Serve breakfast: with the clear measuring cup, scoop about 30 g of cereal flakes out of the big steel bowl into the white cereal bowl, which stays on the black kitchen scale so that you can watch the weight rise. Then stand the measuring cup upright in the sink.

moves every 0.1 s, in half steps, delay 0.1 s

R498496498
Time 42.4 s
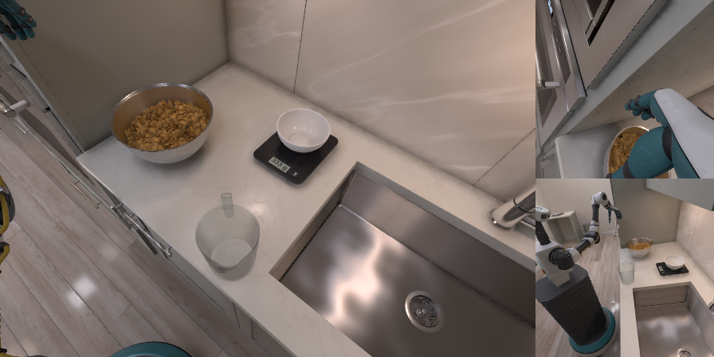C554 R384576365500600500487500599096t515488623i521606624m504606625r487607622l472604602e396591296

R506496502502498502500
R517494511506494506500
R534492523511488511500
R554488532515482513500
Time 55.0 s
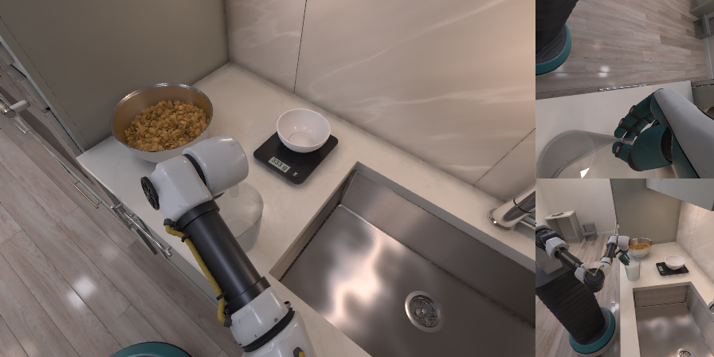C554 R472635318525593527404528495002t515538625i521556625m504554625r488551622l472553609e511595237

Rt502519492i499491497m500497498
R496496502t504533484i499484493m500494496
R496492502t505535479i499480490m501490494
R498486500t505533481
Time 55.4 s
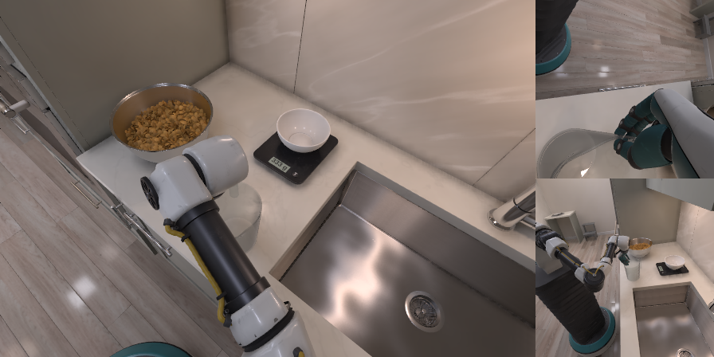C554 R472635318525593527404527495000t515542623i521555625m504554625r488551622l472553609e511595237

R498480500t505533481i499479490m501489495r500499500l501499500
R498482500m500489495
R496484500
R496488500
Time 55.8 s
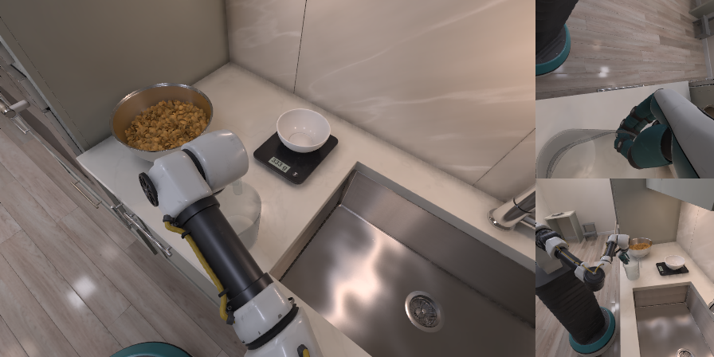C554 R472633318525593527404527495000t515543623i519555625m505553624r488550622l473552609e512592238

hold
hold
R497496510500508498500
R496496522500520498500
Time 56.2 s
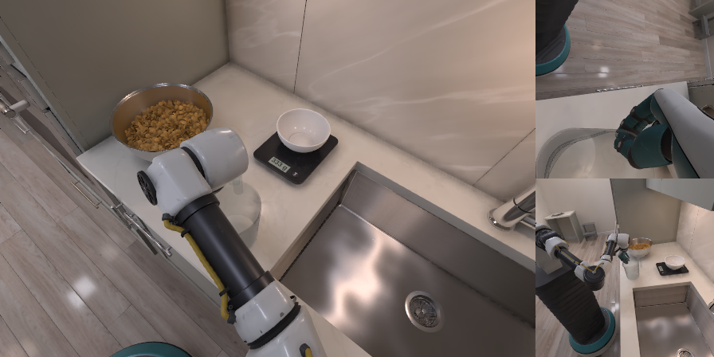C554 R472632318525593527404527495000t515543623i519555625m504552624r488550622l473552609e513591238

R493496536500534498500t504532481i500478489
R493498546500546498500
R494498556500558498500
R495496560500566498500
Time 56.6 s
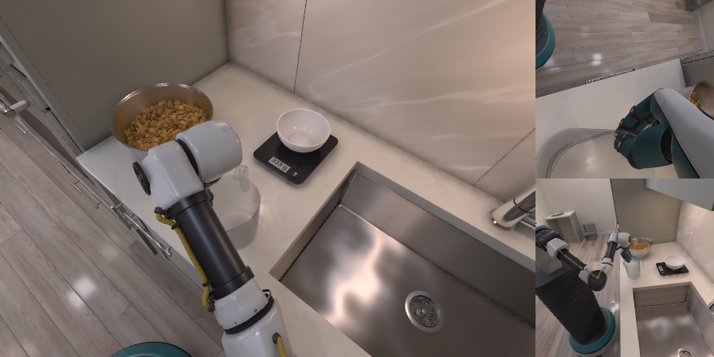C554 R471632325531593521405528517000t516543623i521555625m504553624r488550622l473552609e502606244

R497496560500570498500
R504496558500570498500
R508496557502570498500
R512494555502572498500t503532482
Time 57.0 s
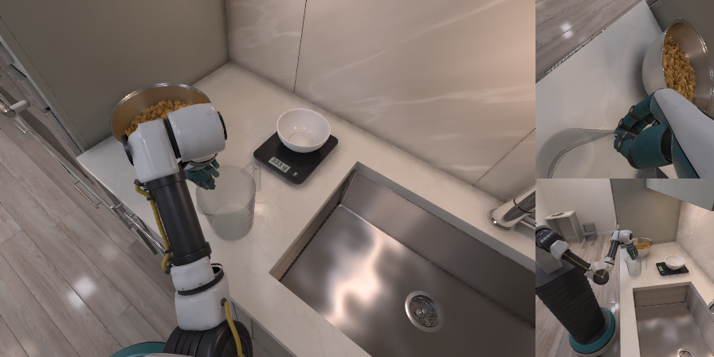C554 R472632337536593503425528560000t516543623i522555625m504553625r488550622l473552609e480620257

R516496551500572498500
R520496548500572498500
R523496544500572496500
R525494540500574496500
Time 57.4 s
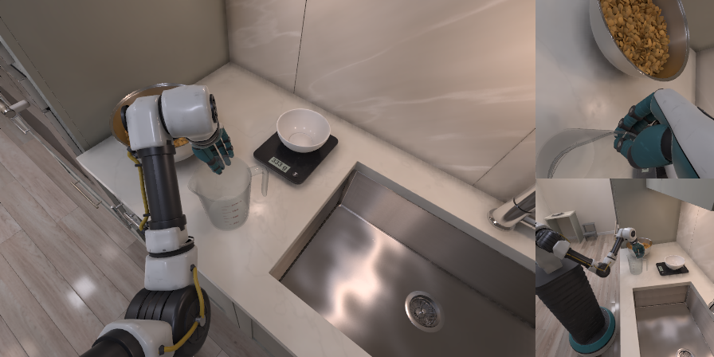C554 R475632348532593484465528590000t516543623i522555625m504553625r488550622l473552609e465620268

R525494534500574496500
R528494528500574498500
R528496522502572498500
R525496518502568496500
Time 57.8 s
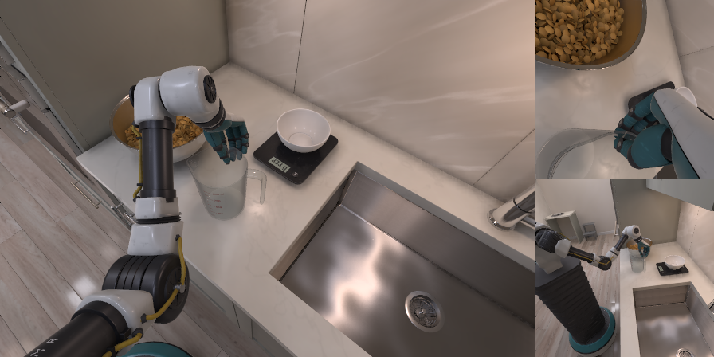C554 R480632356520593468517529594000t516543623i522555625m504553625r488550622l473552609e457614278

R519500511500556496500
R514502507500542498500t502531482i498478489
R508508501500524498500
R502510498
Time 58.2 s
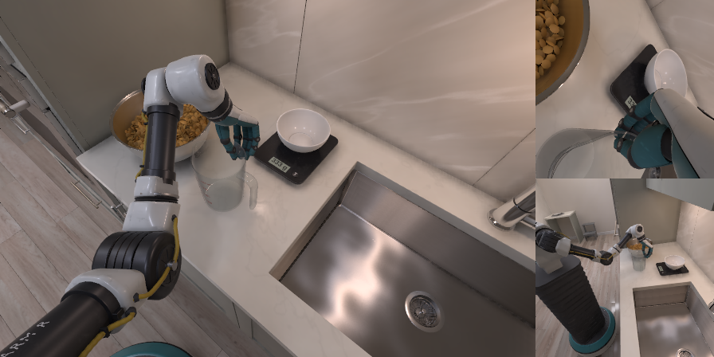C554 R484633359506593463554528579000t516543623i521555625m504553625r488550622l473552609e455609284

R498508496500502500500
R498504498
hold
R498496498
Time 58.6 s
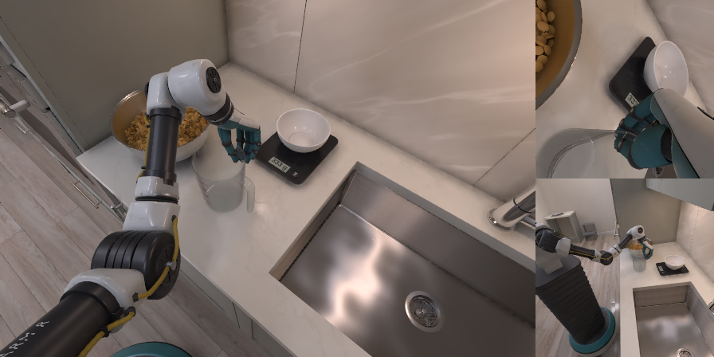C554 R485635359505593463558527577000t515543623i520555625m504553625r488550622l473552609e454609284

hold
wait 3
R500496494
hold
Rt502531483i499477488
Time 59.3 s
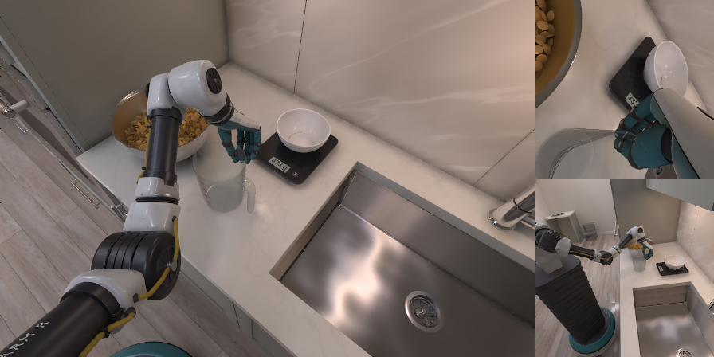C554 R485635358505593463558527577000t515543623i520555625m504553625r488550622l473552609e455610283

hold
hold
Rt500516493i500488495m500494497
Rt500501500i500501500m500499500
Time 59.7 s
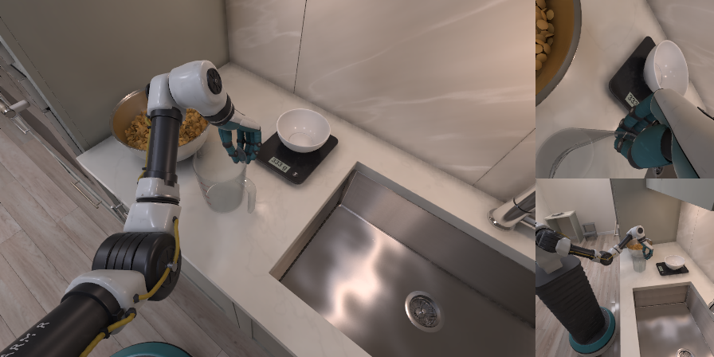C554 R485635358505593463558527577000t515543623i521555625m504553625r488550622l473552609e455610283

Rt500498500i500503500m500502500r500502500l500502500
Rt500497500i500505500m500505500r500505500l500505500
Rt500490500i500511500m500513501r500519501l500516500
Rt500485500i500511500m500513500r500516500l500515500
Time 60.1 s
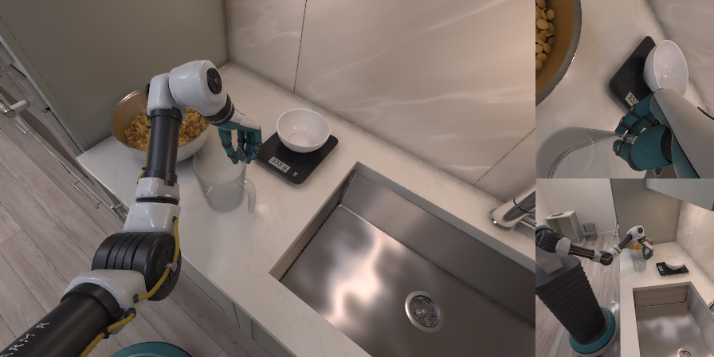C554 R485635358505593463558528577003t515539624i521559625m504556625r488553622l473555609e455610283

Rt500488500i500507500m500509500r500510499
Rr500503499l500505500
hold
Rt500500501
